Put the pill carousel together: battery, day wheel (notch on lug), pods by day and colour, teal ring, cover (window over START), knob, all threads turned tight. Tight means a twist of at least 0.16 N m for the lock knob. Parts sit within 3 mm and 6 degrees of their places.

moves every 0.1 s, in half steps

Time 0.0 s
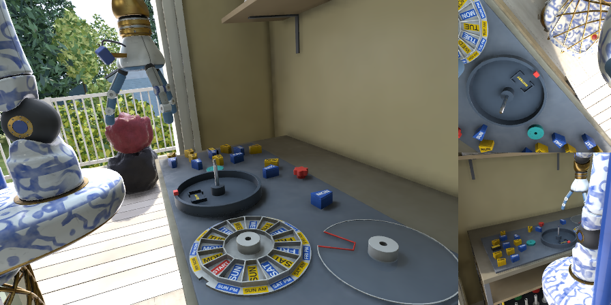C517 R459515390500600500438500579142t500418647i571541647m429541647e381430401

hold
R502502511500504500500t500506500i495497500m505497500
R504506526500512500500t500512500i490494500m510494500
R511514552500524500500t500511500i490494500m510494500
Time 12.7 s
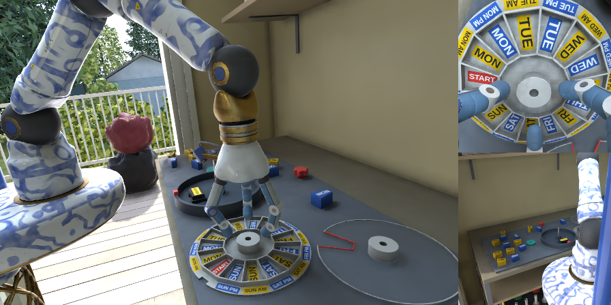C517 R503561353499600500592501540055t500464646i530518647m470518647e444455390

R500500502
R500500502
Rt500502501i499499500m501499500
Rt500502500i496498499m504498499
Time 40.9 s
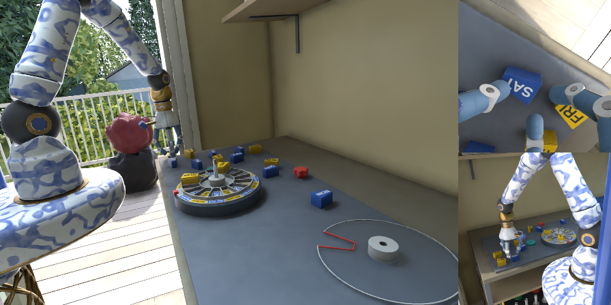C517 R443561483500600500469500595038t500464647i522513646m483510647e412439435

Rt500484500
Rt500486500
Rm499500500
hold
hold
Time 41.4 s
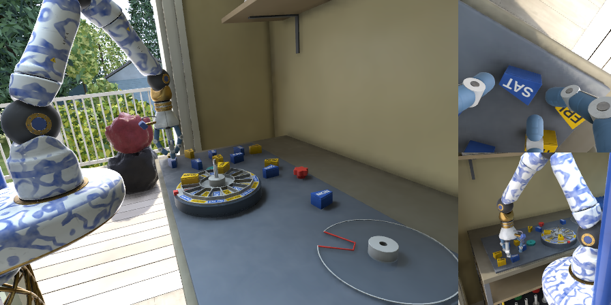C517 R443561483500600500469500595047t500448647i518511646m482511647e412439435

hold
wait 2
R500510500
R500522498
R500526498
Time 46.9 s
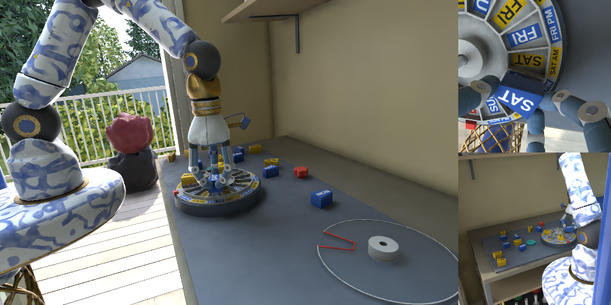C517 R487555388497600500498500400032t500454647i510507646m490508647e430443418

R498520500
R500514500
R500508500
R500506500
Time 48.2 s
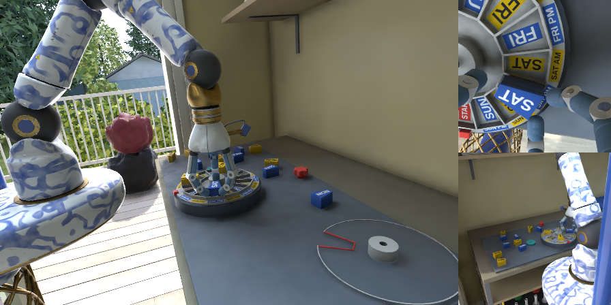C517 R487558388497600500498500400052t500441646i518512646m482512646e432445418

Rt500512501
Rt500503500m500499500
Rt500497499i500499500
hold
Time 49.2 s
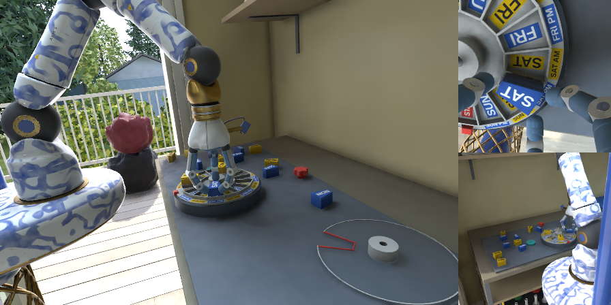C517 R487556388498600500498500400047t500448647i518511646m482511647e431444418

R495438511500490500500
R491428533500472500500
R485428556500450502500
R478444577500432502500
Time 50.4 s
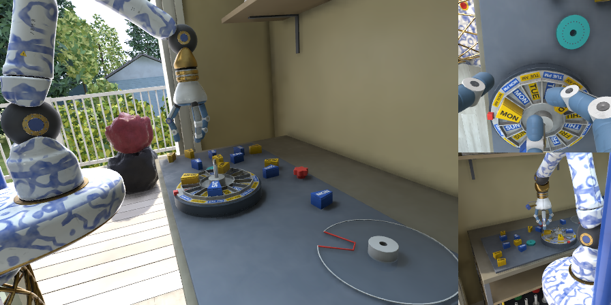C517 R473539437500600497600500494047t500448647i518511646m482511647e407433419

R477530593502414500500
R477532593502416500500
R476532595502416500500
R476532595502414500500
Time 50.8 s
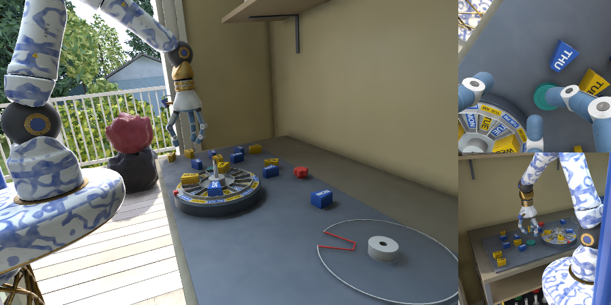C517 R468545455501600497587501550047t500448647i518511646m482511647e410436426

R476532595502414500500
R476532595502416502500
R476532595502416502500
R476532595502414500500
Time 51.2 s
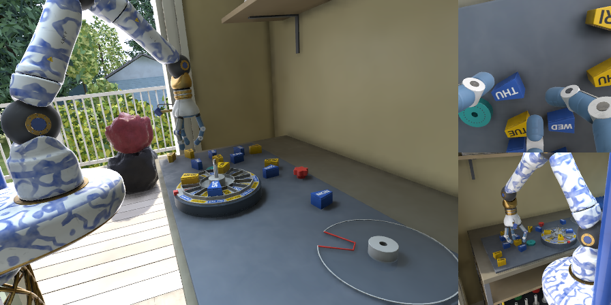C517 R463553477500600498537502593047t500448647i518511646m482511647e415441436

R476530595502414500500
R475528593502418500500
R478522587502424500500
R483514564502444500500
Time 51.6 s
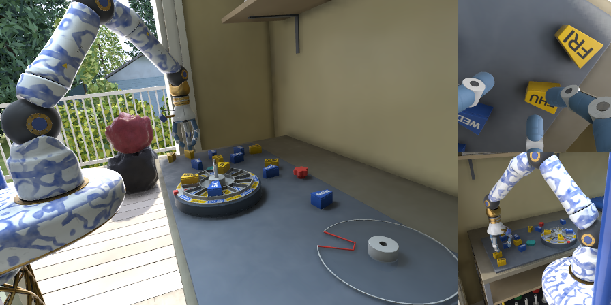C517 R456560500501600499466501594047t500448647i518511646m482511647e420448445

R489508539502466500500
R496504518502484500500
hold
hold
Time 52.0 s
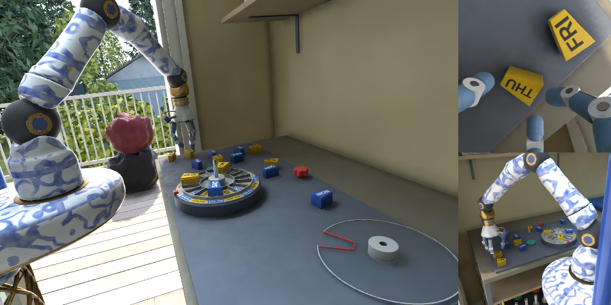C517 R455561505500600499452501588047t500448647i518511646m482511647e421451448

R500498498500500500500
hold
R500502500
R500512500
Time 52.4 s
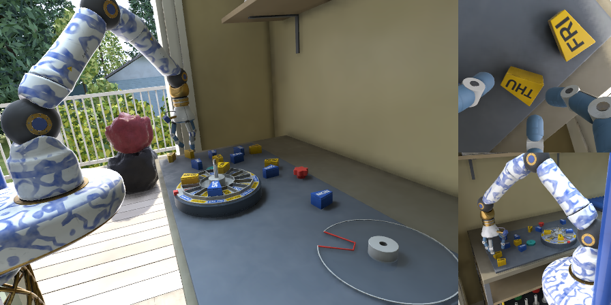C517 R455562505500600499452501587047t500448647i518511646m482511647e421451448

R498522500
R498526500
R500524502502498500500
R500514500
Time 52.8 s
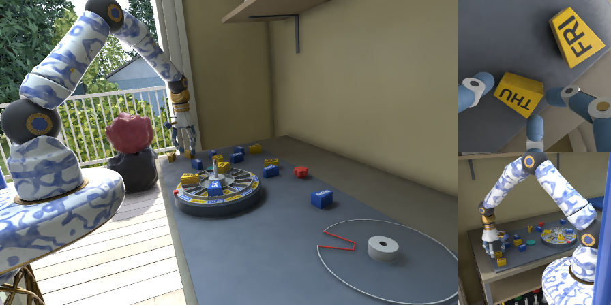C517 R454567505500600500451500587047t500448647i518511646m482511647e423453450

hold
hold
hold
R500500500t500507500i494496501m506496500
hold
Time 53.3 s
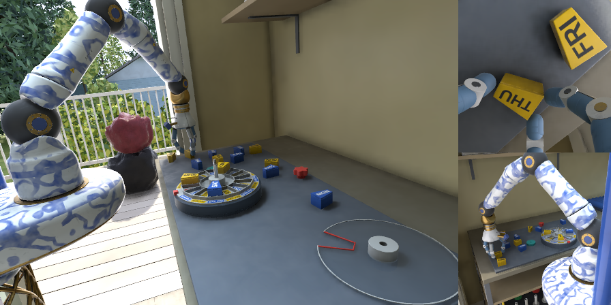C517 R454567505500600500451500587041t500451647i516509647m484509647e423453450

Rt500506500i495497500
Rt500504500i496498499m503498500
Rt500506500i495497498m505497499
Rt500508499i494495497m506496498
Rt500509498i494494496m506494496
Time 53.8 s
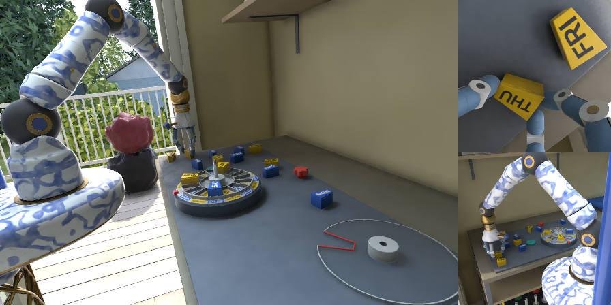C517 R454567505500600500451500587034t500453647i512508647m488508648e423453450

Rt500510498i495493496m505494496
Rt500511497i496492496m504493495
hold
hold
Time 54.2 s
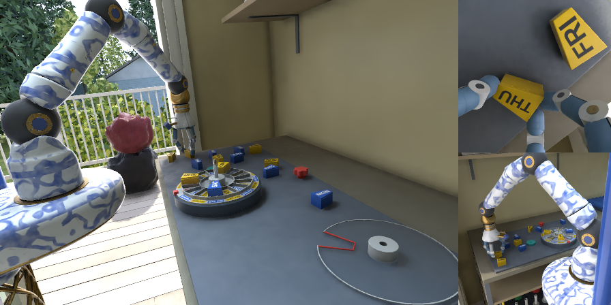C517 R454567505500600500451500587032t500454646i511507646m490507645e423453450

hold
R500496500
R502492498500502500500
R509486486500508500500
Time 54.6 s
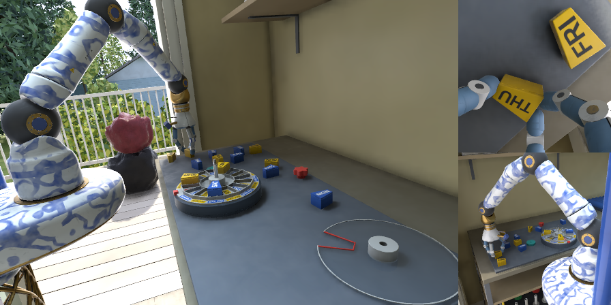C517 R455567505500600500451500587032t500454646i510507646m490507645e423453449

R518480467500516500500
R534472440500530500500
R550468417498544502500
R557466404498550502500
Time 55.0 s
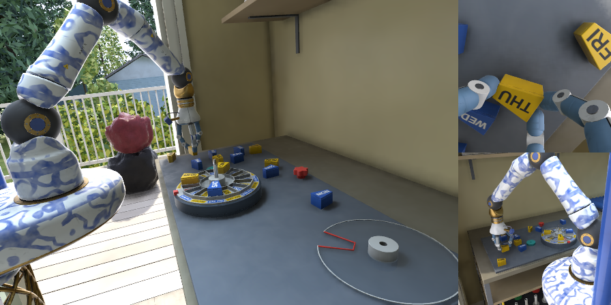C517 R462561493500600500472500596032t500454646i510507646m490507645e423448442

R560466399498552500500
R560466397500554500500
R560466399500554502500
R560468399498552502500
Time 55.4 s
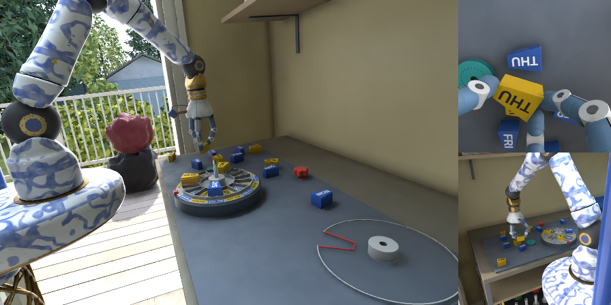C517 R474554473499600500508500600032t500454646i510507646m490507645e423443431

R560470399498552502500e504494474
R560478399498552502500
R560486399498552500500
R560496397498554500500
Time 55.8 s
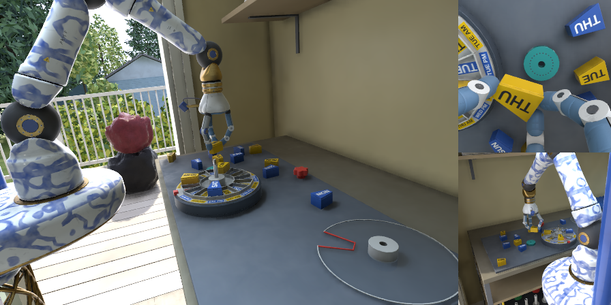C517 R488549451498600500547501588032t500454646i510507646m490507645e425442425

R560504399500554502500
R559510403500550502500
R553510412498546500500
R538506433498534500500
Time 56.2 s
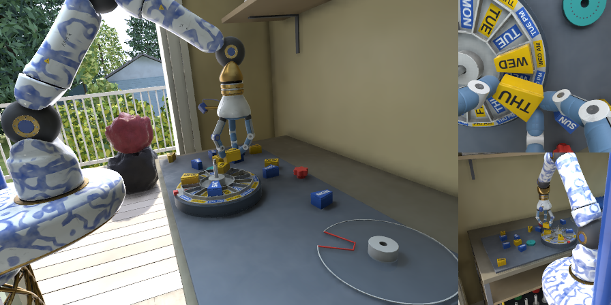C517 R502550429497600500578502563032t500454646i510507646m490507645e434446421

R524504456500522498500
R513502480500510498500
hold
R500498500498500500500
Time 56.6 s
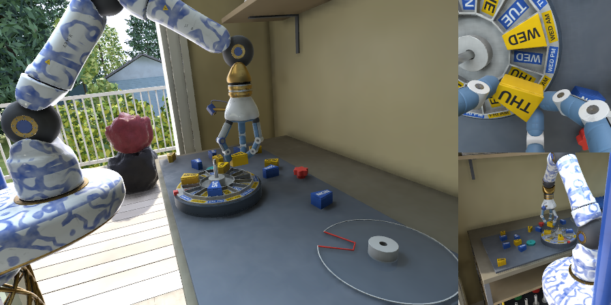C517 R506551421497600501586502551032t500454646i510507646m490507645e436448419

hold
hold
R500514502
R500528502
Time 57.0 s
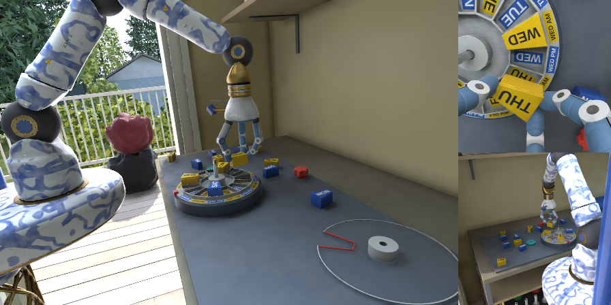C517 R506552421497600500586502551032t500454646i510507646m490507645e437448420

R500530500
R498526498
R500520500
R500514500
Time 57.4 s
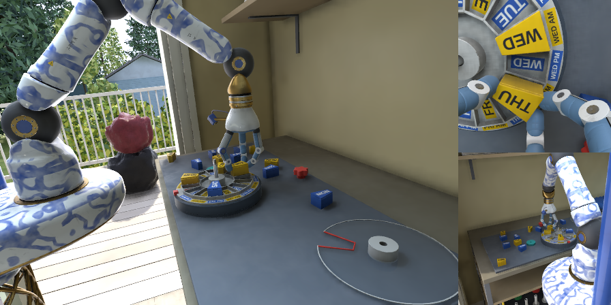C517 R506557420497600500586502551032t500454646i510507646m490507645e439450420

R500510500
R500506500
hold
hold
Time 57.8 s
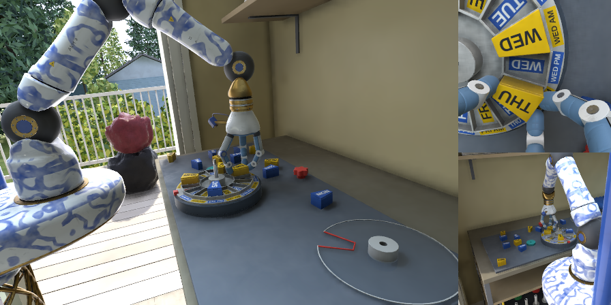C517 R506559421497600500586502551032t500454646i510507646m490507645e440451420

hold
Rt500493500i506504499m494504499
Rt500490500
Rt500488500i507504499m494504499
Rt500497500i506503501m493504501
